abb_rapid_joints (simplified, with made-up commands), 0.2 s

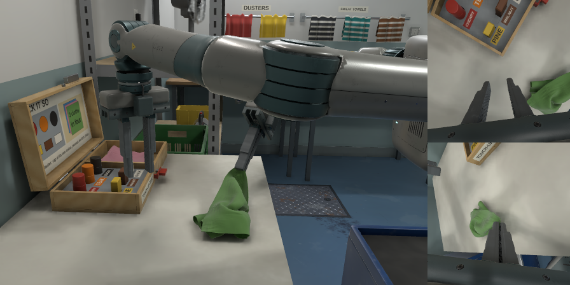R joints 86 36 -93 129 -123 51 -49, 539 36 85, 32 62 -71, -34 -63 -70, 2. L joints 96 25 -88 64 93 -96 -10, 754 204 138, 0 -1 -100, -76 -65 0, 36. Torso joints 599. Base. Camera 547 898 426, 7 -95 -31, -100 -8 1
T_ROB_R: MoveAbsJ [86.2,35.5,-92.9,128.6,-123.2,51.2,-48.6], v10, fine, tool0;
T_ROB_R: g_MoveTo 1.9;
T_ROB_L: MoveAbsJ [96.3,25.2,-88.0,64.4,93.1,-96.2,-9.9], v10, fine, tool0;
T_ROB_L: g_MoveTo 35.6;
Set_torso [598.6];
Set_base [0.0,0.0,0.0];

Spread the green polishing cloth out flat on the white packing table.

T_ROB_R: MoveAbsJ [87.1,41.2,-94.2,130.8,-120.0,50.2,-52.9], v200, fine, tool0;
T_ROB_R: g_MoveTo 2.9;
T_ROB_L: MoveAbsJ [96.4,25.2,-88.0,64.3,93.1,-96.3,-9.9], v10, fine, tool0;
